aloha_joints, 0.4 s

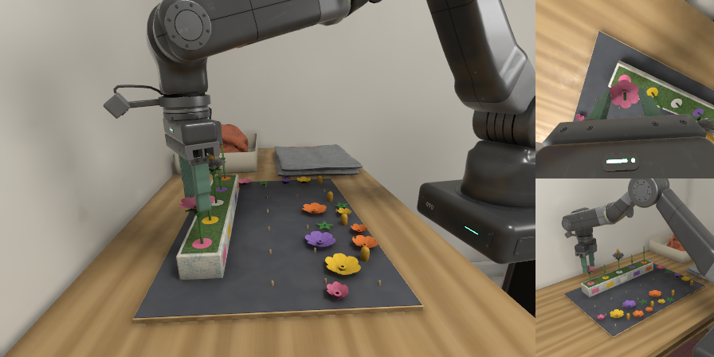R joints -14 56 49 0 75 -9, 723 94 140, 0 -1 -100, 38 -92 1, 51. Torso joints 441. Camera 673 522 309, -14 -94 -33, -99 16 -3
[-0.240, 0.976, 0.849, -0.006, 1.316, -0.150, 0.46, 0.441]

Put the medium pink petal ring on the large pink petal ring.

[-0.240, 0.975, 0.850, -0.005, 1.316, -0.151, 0.57, 0.441]
